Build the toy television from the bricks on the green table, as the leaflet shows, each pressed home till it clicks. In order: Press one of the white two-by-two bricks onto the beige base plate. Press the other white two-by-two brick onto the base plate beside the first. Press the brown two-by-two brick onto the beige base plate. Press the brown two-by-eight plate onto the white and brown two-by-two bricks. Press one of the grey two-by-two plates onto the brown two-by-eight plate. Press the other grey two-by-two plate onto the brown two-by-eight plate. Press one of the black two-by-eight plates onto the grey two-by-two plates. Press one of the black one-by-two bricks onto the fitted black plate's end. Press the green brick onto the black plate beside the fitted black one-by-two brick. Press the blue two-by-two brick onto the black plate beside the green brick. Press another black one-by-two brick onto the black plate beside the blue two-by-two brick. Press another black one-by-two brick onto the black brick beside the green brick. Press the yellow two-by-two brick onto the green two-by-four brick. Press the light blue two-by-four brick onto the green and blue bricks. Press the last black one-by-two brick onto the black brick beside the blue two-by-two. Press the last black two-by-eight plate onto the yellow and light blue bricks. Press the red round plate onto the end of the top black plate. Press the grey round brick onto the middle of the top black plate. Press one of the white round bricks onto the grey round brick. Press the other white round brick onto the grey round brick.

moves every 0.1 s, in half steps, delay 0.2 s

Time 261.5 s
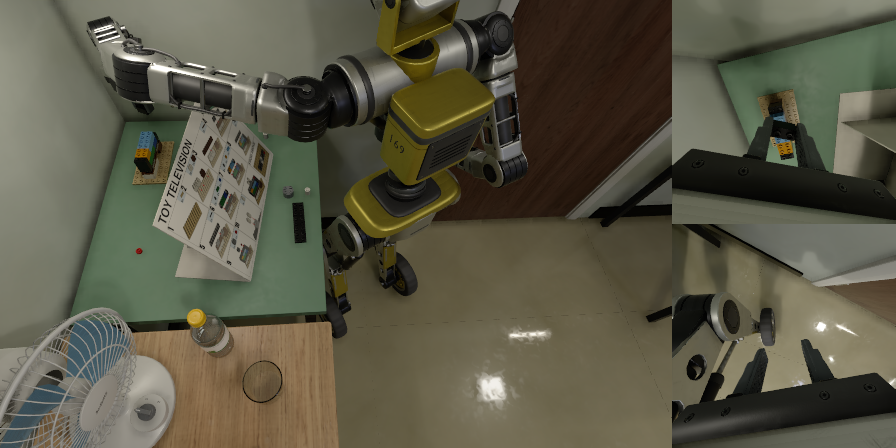C560 R592780453500600500574500567048e612682398 L376693450500600501595500468031e418619393

L487528498500464500500
L493532500499478502500
L496536499499488502500
L497532500
L500524500
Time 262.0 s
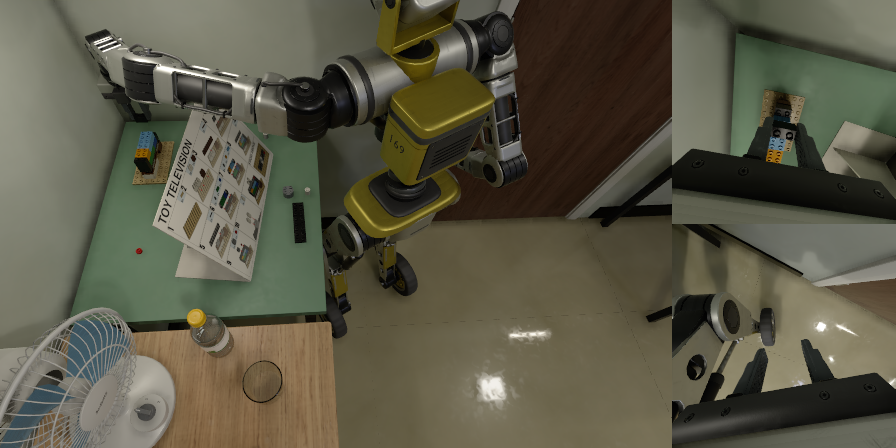C560 R592780453500600500574500567048e612682398 L372701449500600500600500506031e419624398

L500512500
L500504500
hold
hold
hold
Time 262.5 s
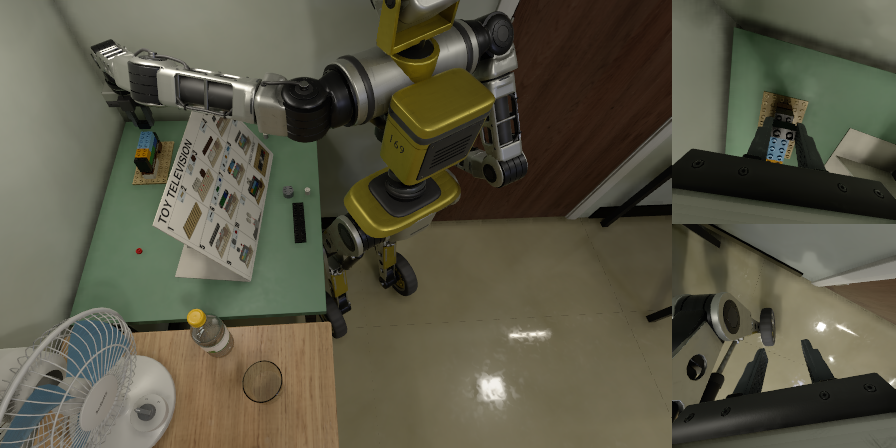C560 R592780453500600500574500567048e612682398 L372706449500600500600500508031e419627400

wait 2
L500510500
L502520501
L502522501
L500518500
L500514497
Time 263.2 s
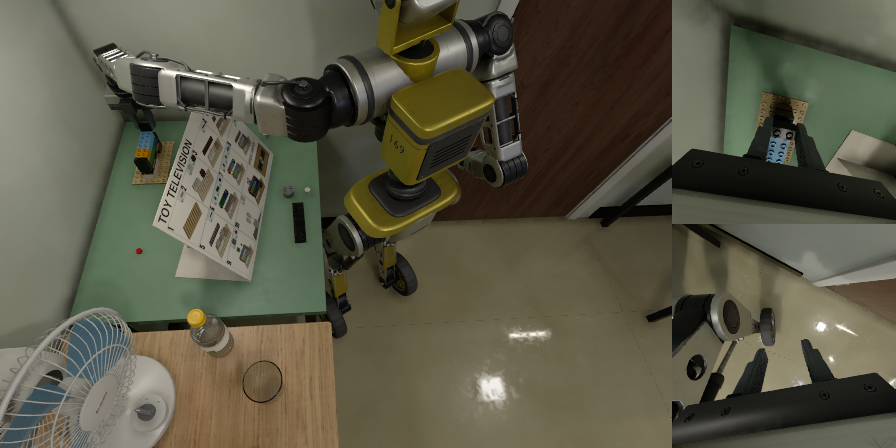C560 R592780453500600500574500567048e612682398 L372709449500600500600500508031e419629400

L498510499
L500508500
L500508500
L500510500
L501512498
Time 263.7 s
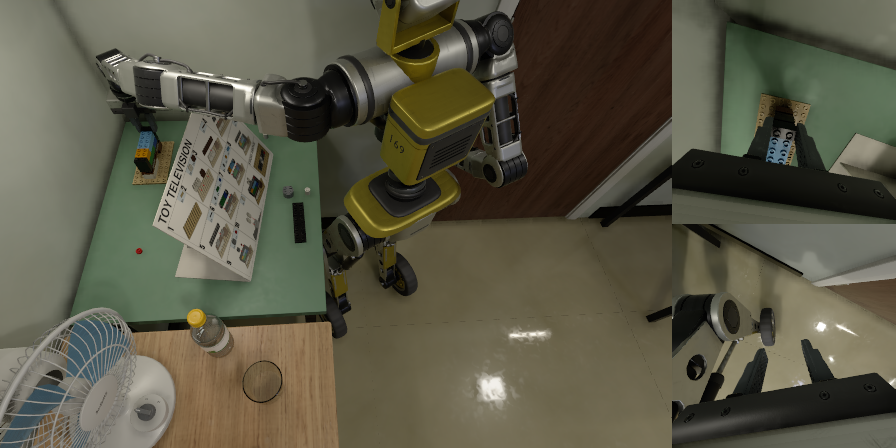C560 R592780453500600500574500567048e612682398 L372712449500600500600500508031e420631401

L501516498
L501514498
hold
hold
L501508498
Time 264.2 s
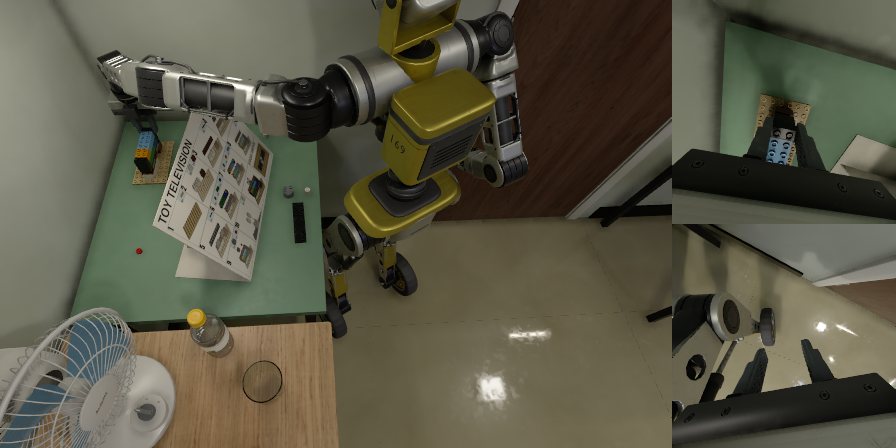C560 R592780453500600500574500567048e612682398 L372713449500600500600500508031e420632402

L501502498
hold
hold
L498500499500500500518
hold
L500500500
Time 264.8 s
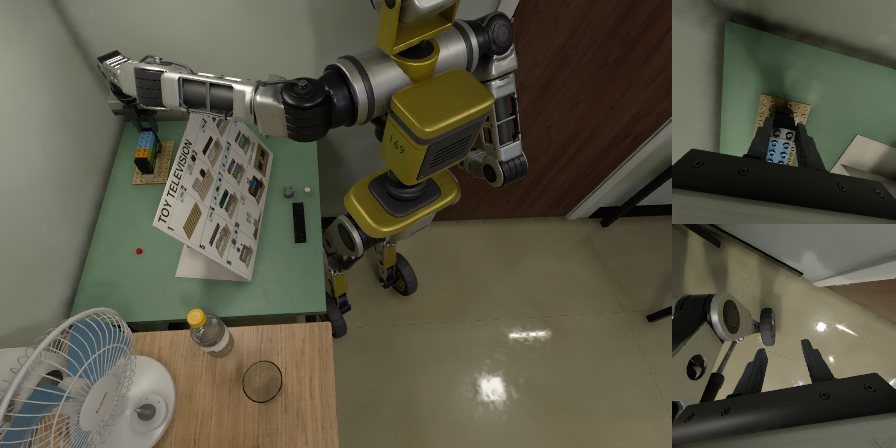C560 R592780453500600500574500567048e612682398 L372713449500600500600500508035e420632401

hold
L500496500
R500502500 L500482500
L500464500
L503444500500504500500
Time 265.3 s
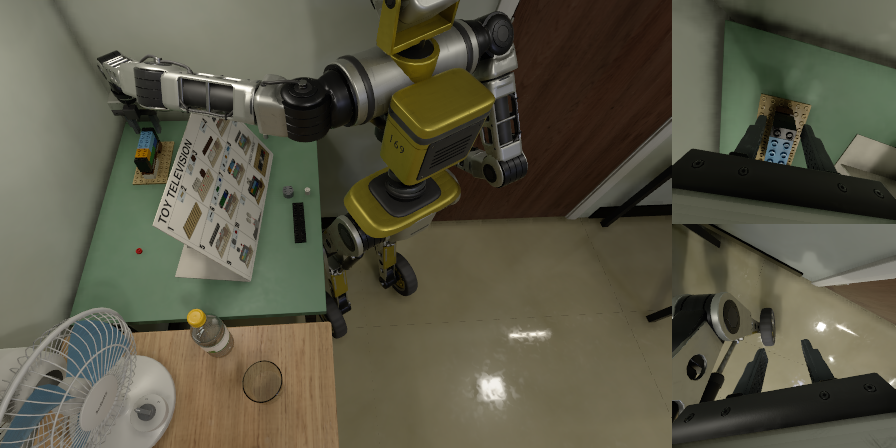C560 R592780453500600500574500567048e612682398 L372713449500600500600500508049e420631401

L507428500500508500500
L518412498500510500500
L528402498500514500500
L541400497500514500500e497444459
L551402497500514497500
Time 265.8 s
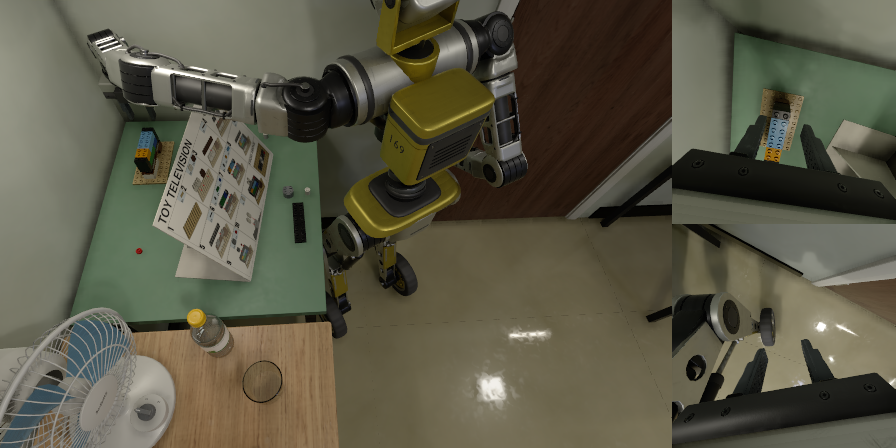C560 R592780453500600500574500567048e612682398 L375694449499600501600501502049e418619392

L559408495500514497500
L566414497500514500500
L574420495500514500500
L582426494498516499500
L589434494498516499500
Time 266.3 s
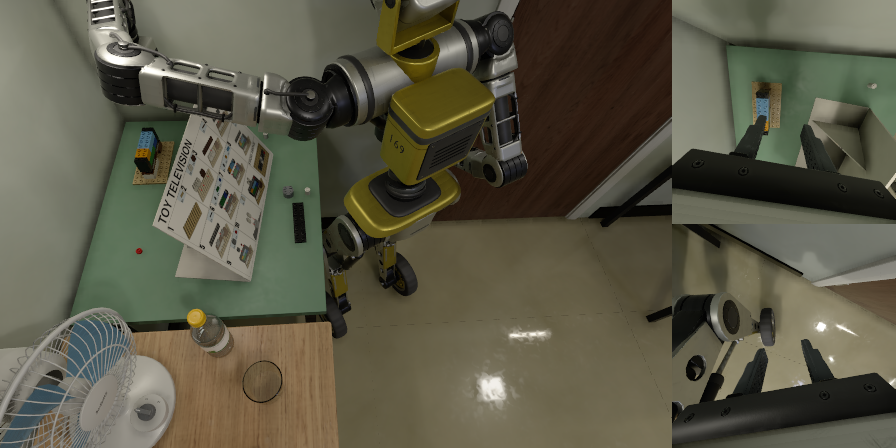C560 R592780453500600500574500567048e612682398 L388670448499600501599501490049e419609382

L596442496498514499500e508476481
L601452495500514497500e508478486
L606462496500514497500e507480490
L608476495498514499500
L611486495498516499500
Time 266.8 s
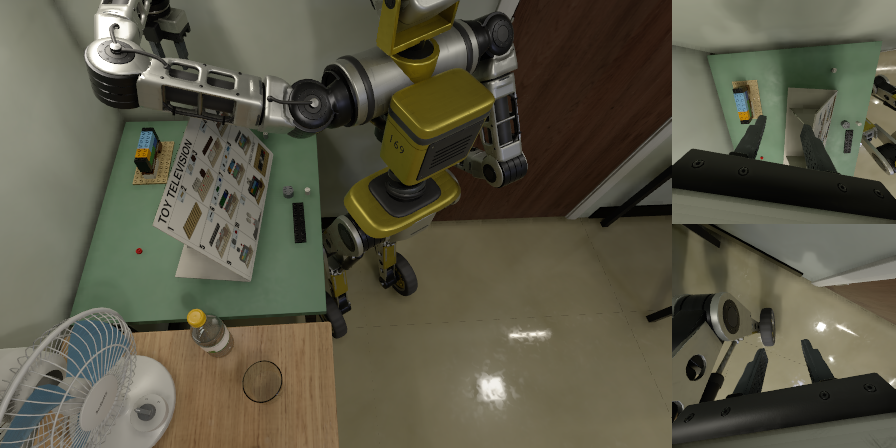C560 R592780453500600500574500567048e612682398 L413653446499600501597501476049e420603374

L611498495500516497500
L611510495500514497500
L609524493500514497500
L607536494500514497500e508480535
L603548496500514497500
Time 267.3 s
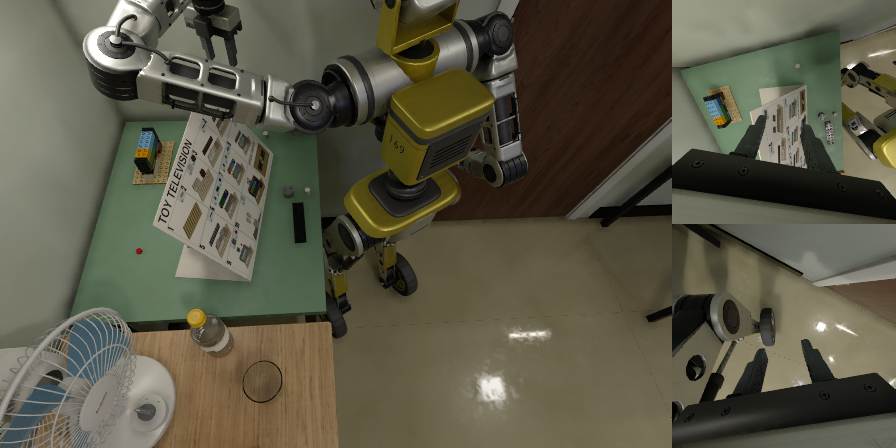C560 R592780453500600500574500567048e612682398 L446651445499600500592501461049e422599377

L597558497500514497500
L588570496500516497500
L581580496501516498500
L571586496501514498500e513506580
L560586498500514497500e518514583
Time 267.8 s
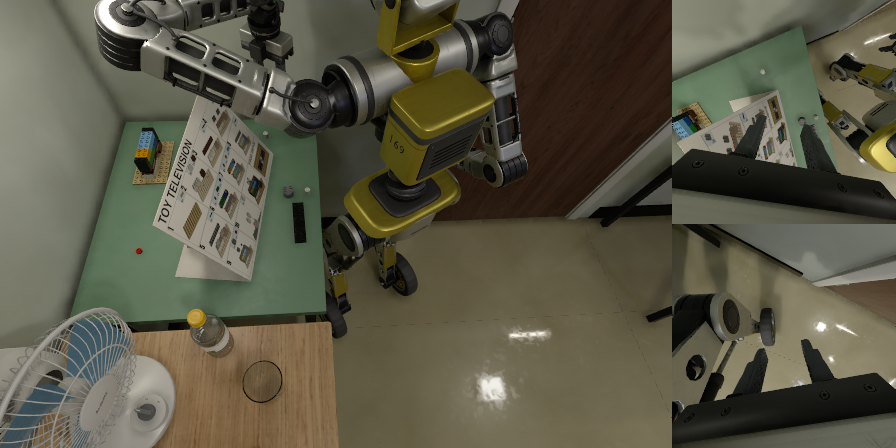C560 R592780453500600500574500567048e612682398 L469664443500600500586500450049e424596390

L547580499498512499500
L536570498500510500500
L523554499501508498500
L516538499501506498500
L507520500
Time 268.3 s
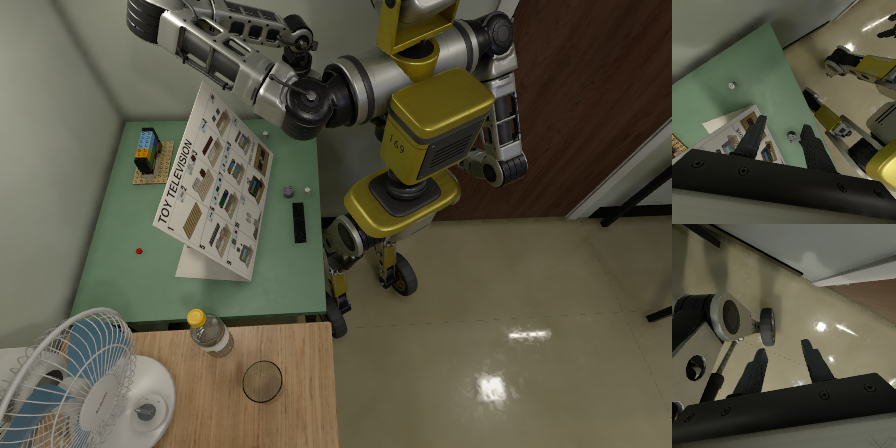C560 R592780453500600500574500567048e612682398 L484686443499600500580500440049e428600411

hold
L500500500
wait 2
B500500506
B500500516
B500500528
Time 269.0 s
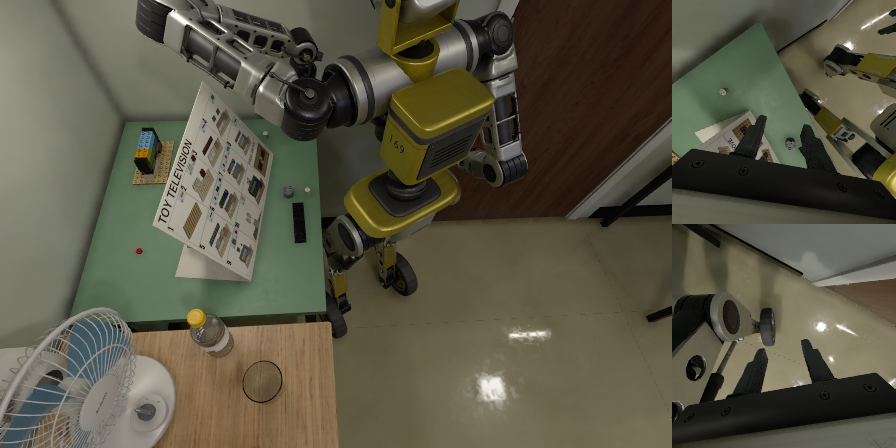C560 R592780453500600500574500567048e612682398 L487691443500600500578500438049e428603415

B500500538
B500500548
B500500557
R499500501 L500500497 B500500565
B500500570
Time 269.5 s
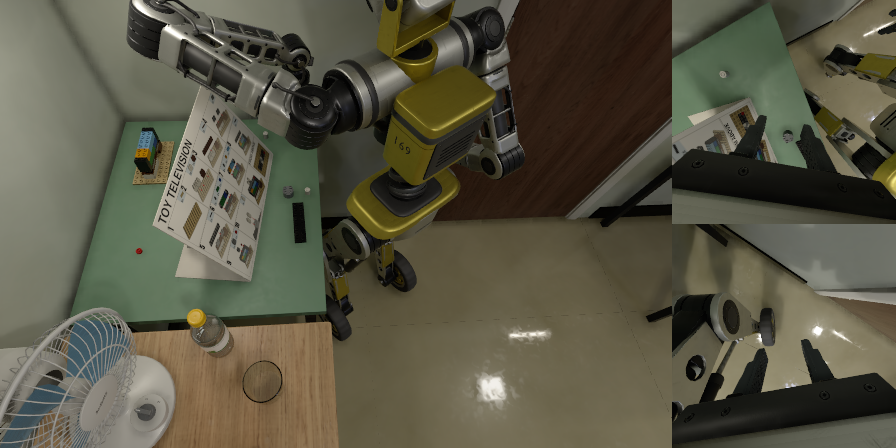C560 R586780458500600500566500575048e611682406 L482691436500600500585500447049e427603401

B500500574
B500500577
B500500578
B500500576
B500500573
